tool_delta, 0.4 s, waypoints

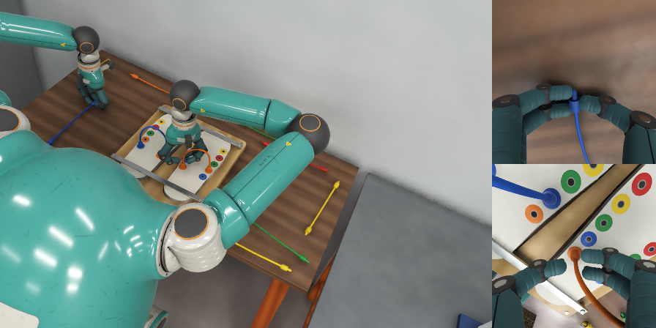R -33 919 758, 2 100 -1, 91 -1 40, 16, tips 0 -17 130, 12 16 131, -12 17 131. L -319 973 994, 0 100 0, 75 0 -66, 6, tips 0 14 129, 12 -10 130, -12 -10 130. Base. Camera 1752, 12 76 64, 99 -15 0

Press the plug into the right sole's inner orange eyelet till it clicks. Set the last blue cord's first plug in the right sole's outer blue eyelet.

R524501491500500500526t500487501i500513500m500513500 L490503428500499499494t500495497i500504498m500504498 B501499500
